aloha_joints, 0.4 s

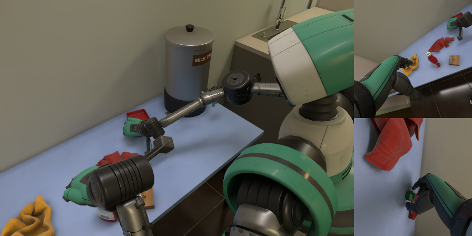R joints 91 -1 -112 54 -153 56 -139, 705 7 17, 42 -57 -71, 81 59 0, 26, tips 15 19 124, 15 75 125, 6 44 74, -10 40 66, -21 39 59. L joints -16 60 78 136 88 -103 18, 339 405 328, 0 0 -100, -100 0 0, 96, tips 15 12 123, 21 -106 124, 4 -106 125, -13 -107 122, -28 -104 102. Torso joints 150. Base. Camera 60 533 801, 47 -60 -65, -77 -64 3
[-0.284, 1.054, 1.353, 2.380, 1.530, -1.791, 0.309, 1.00, 0.015, 0.012, 0.123, 0.021, -0.106, 0.124, 0.004, -0.106, 0.125, -0.013, -0.107, 0.122, -0.028, -0.104, 0.102, 1.593, -0.022, -1.960, 0.949, -2.664, 0.975, -2.434, 0.27, 0.015, 0.019, 0.124, 0.015, 0.075, 0.125, 0.006, 0.044, 0.074, -0.010, 0.040, 0.066, -0.021, 0.039, 0.059, 0.150, 0.000, 0.000, 0.000]

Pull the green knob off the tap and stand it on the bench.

[-0.284, 1.054, 1.352, 2.380, 1.529, -1.790, 0.308, 1.00, 0.015, 0.012, 0.123, 0.021, -0.106, 0.124, 0.004, -0.106, 0.125, -0.013, -0.107, 0.122, -0.028, -0.104, 0.102, 1.586, -0.026, -1.963, 0.937, -2.668, 0.967, -2.431, 0.28, 0.015, 0.020, 0.125, 0.015, 0.074, 0.126, 0.006, 0.044, 0.075, -0.010, 0.040, 0.067, -0.021, 0.039, 0.059, 0.150, 0.000, 0.000, 0.000]
